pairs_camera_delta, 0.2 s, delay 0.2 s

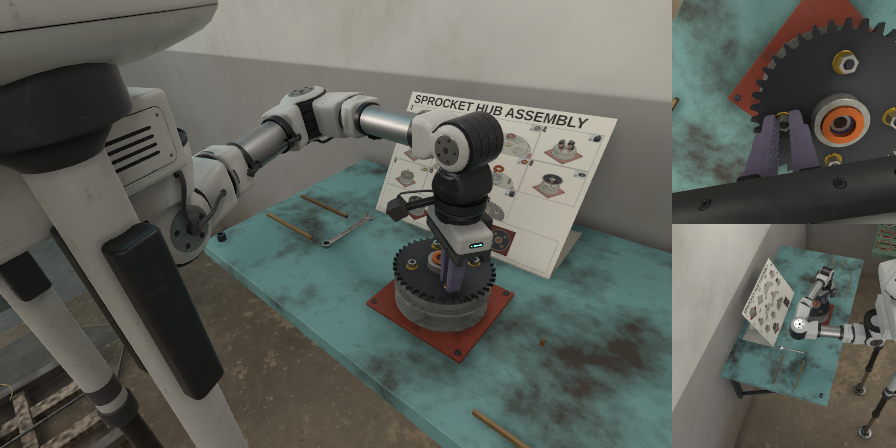R 179 86 571, 8 83 55, -16 -53 83, 12. Base. Camera 500, -9 -83 -55

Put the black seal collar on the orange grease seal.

position x=+0 y=-3 z=-2 rotation rx=+0.2 ry=+0.6 rz=+0.4 grip=+15 | base forward=+0 left=+0 turn_left=+0.0
